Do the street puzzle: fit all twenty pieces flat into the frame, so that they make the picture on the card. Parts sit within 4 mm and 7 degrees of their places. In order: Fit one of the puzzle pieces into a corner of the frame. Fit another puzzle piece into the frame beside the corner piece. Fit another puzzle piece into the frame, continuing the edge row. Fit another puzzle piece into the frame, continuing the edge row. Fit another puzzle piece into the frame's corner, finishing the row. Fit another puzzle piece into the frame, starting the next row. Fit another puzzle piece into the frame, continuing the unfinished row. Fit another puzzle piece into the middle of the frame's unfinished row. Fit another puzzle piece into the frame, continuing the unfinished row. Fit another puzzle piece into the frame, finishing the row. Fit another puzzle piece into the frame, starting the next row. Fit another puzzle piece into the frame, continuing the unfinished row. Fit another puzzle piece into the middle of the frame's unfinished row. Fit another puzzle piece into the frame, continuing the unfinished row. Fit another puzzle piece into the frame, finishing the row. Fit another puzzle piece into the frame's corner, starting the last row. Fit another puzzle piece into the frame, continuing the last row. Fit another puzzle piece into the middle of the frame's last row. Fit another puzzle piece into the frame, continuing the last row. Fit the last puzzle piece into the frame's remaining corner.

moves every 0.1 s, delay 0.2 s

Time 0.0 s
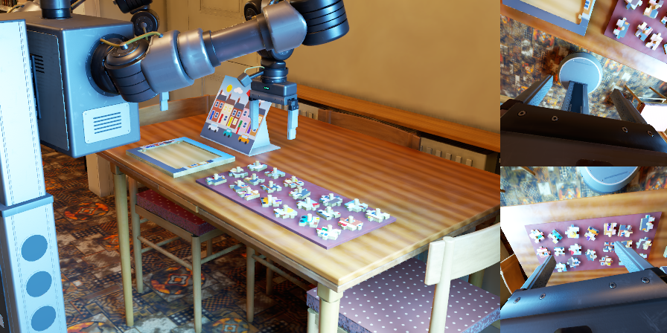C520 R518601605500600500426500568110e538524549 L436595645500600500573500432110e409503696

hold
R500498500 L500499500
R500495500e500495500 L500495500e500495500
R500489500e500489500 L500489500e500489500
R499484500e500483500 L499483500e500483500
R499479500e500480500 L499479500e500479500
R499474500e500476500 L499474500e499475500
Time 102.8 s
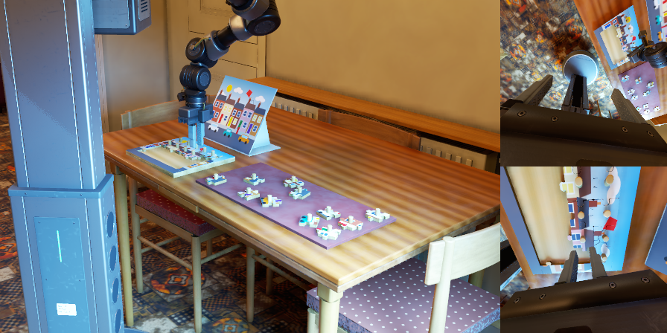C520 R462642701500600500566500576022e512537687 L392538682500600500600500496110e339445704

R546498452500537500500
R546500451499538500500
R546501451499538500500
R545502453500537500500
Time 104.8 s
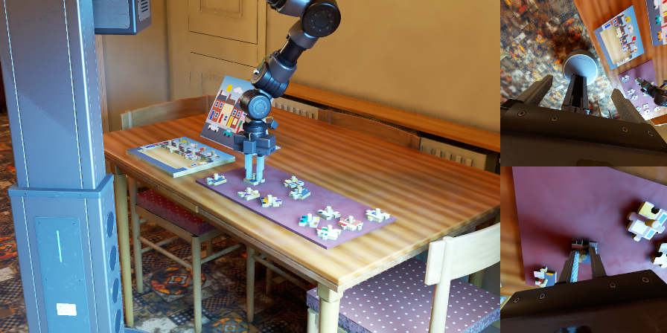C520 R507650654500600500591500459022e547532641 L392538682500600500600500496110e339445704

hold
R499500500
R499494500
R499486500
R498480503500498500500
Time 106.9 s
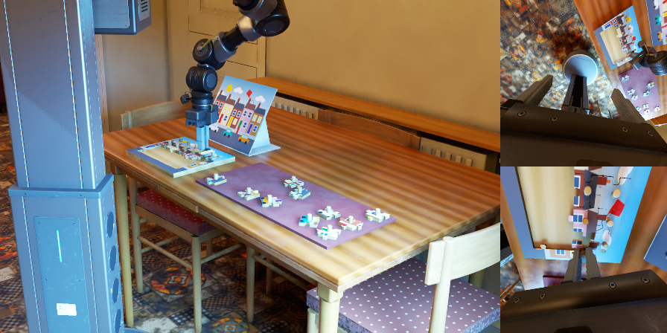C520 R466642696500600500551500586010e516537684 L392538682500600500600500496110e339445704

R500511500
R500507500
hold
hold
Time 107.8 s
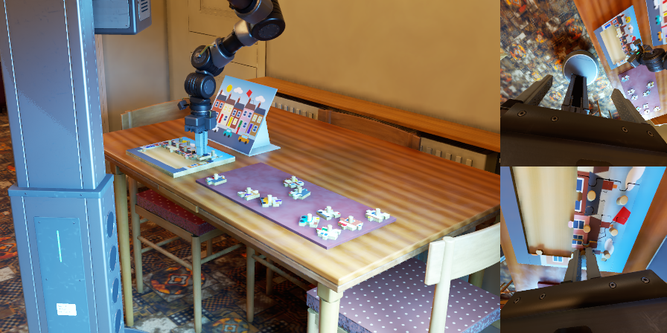C520 R466647697500600500548500588010e513540684 L392538682500600500600500496110e339445704

R500506499
R500505500
R500505500
hold
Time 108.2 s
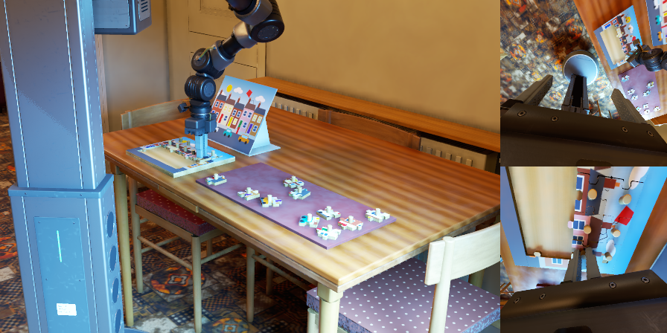C520 R465649697500600499548500588010e513541684 L392538682500600500600500496110e339445704

hold
R500500500
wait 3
R500500500500500500512
hold
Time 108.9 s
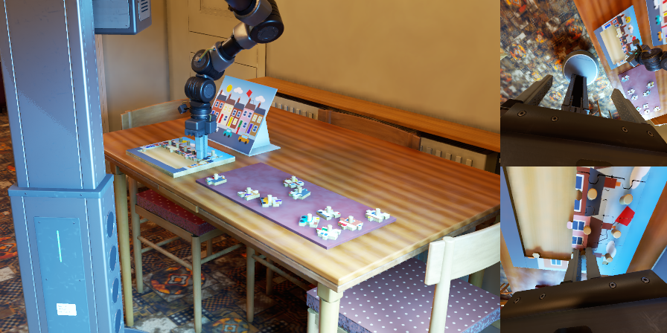C520 R466650697500600500548500588010e512542683 L392538682500600500600500496110e339445704

hold
hold
R500498500
R500491500
R501484499
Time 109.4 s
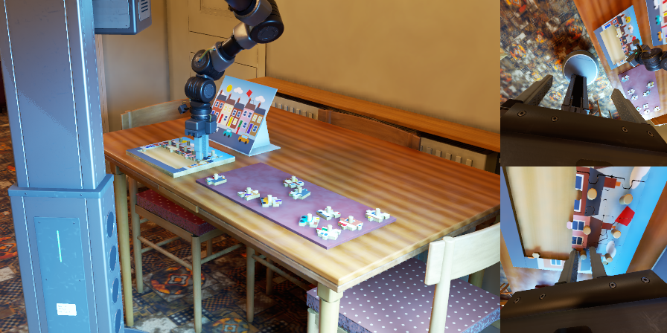C520 R466650697500600499548500588022e512542683 L392538682500600500600500496110e339445704

R505481497500501500500
R511483493500504500500
R522487486500508500500
R534491479500511500500
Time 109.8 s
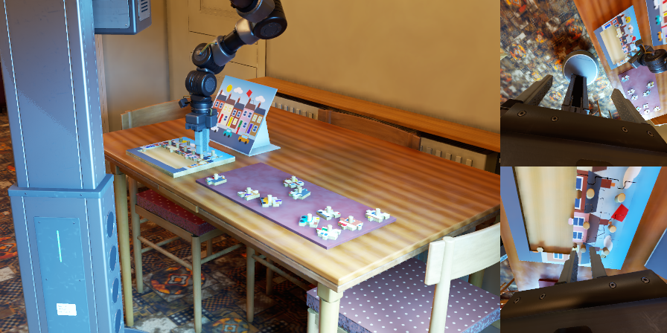C520 R467644696500600500549500587022e515539684 L392538682500600500600500496110e339445704

R547495471500516500500
R556497465500519500500
R562498459500521500500
R563498457500522500500
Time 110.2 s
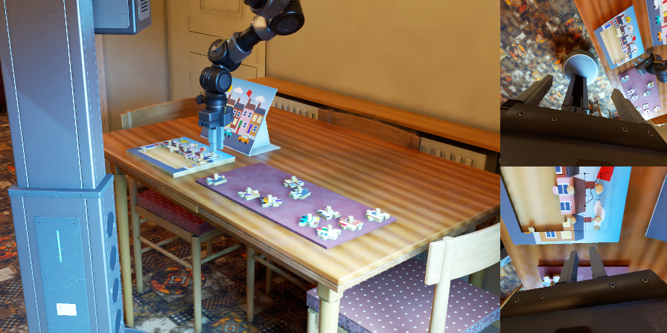C520 R481641688500600500563500577022e527535675 L392538682500600500600500496110e339445704

R563498454500523500500
R560498453500523500500
R558498451500522500500
R556498449500522500500
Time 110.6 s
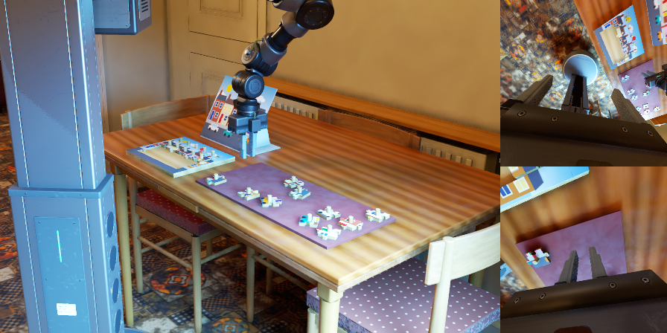C520 R505640670500600500583500555022e544528653 L393538682500600500600500496110e339445704

R554499446500523500500
R551500445500523500500
R549500442500523500500
R546500441500522500500
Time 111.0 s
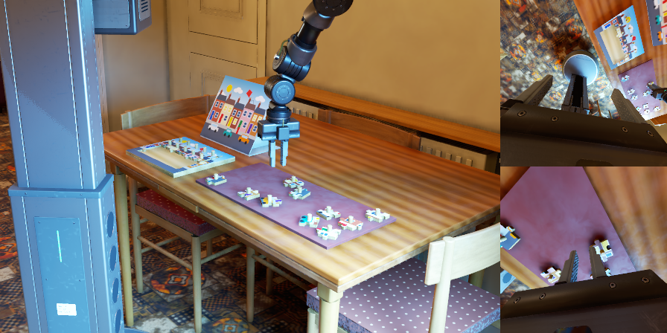C520 R526640650500600500596500527022e553518633 L392538682500600500600500496110e339445704

R544501438500522500500
R541501436500523500500
R538501434500523500500
R537502432500523500500
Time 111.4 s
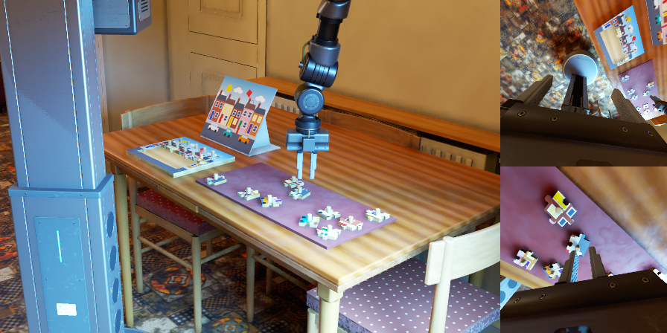C520 R544640627500600499600500497022e556510621 L392538682500600500600500496110e339445704

R535502432501522500500
R531502437501520500500
R527501444500517499500
R521502455500514499500
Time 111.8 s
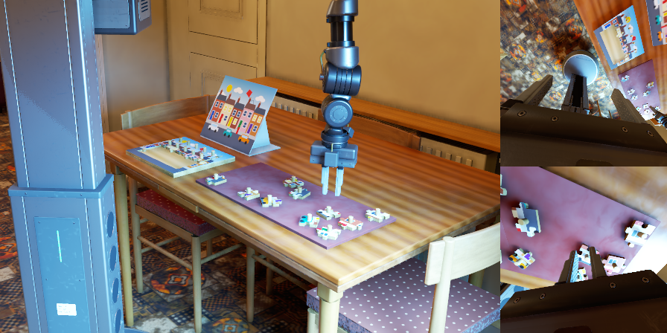C520 R558641601499600500594501467022e556509615 L392538682500600500600500496110e339445704

R514503468500510499500
R508505480500507500500
R504511491
R502518496
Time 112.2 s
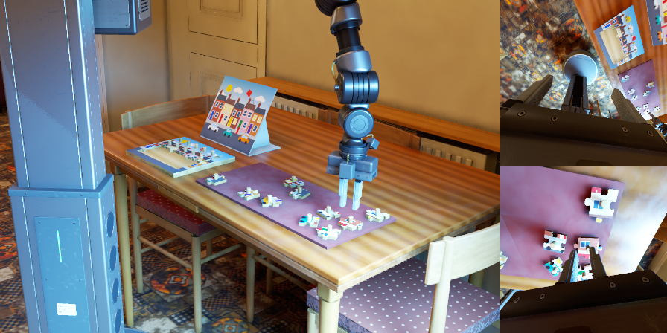C520 R565642584500600500587500451022e554516612 L392538682500600500600500496110e339445704

R500520500
R500517500
R500509500
hold
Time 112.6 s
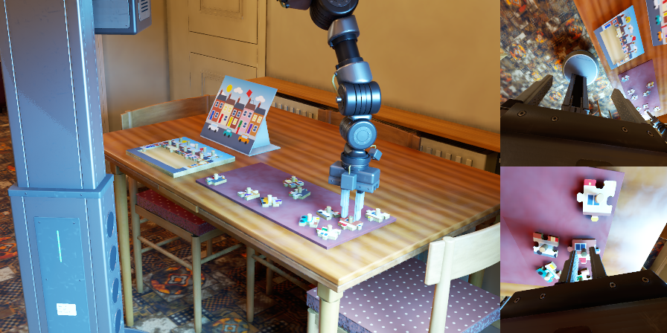C520 R566648583499600500586501449022e552524611 L392538682500600500600500496110e339445704

hold
hold
R500500500500500500478
hold
hold
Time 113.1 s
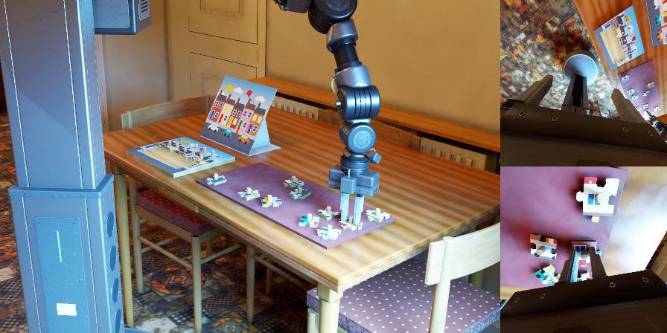C520 R566650583500600500586500450022e551526611 L392538682500600500600500496110e339445704

hold
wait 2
R500495500
R500486500
R498480502
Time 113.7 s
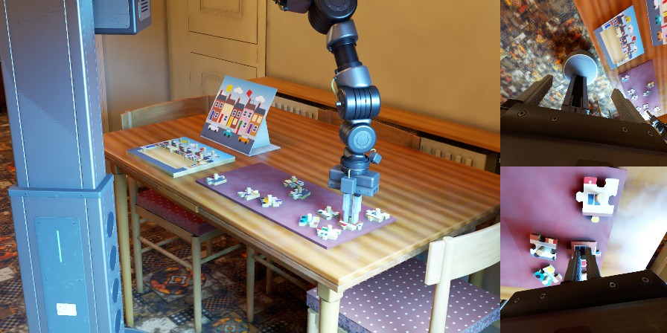C520 R566650583499600500586500450010e551526611 L392538682500600500600500496110e339445704

R492480505500498500500
R482485511500496500500
R472490517500493500500
R460494525500490500500
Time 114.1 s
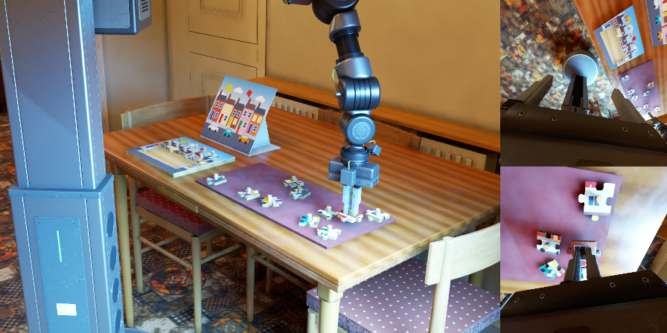C520 R565644584500600500587500450010e553520612 L393538682500600500600500496110e339445704

R448497532500487501500
R440497537500485501500
R436498541500484501500
R435497543500484500500
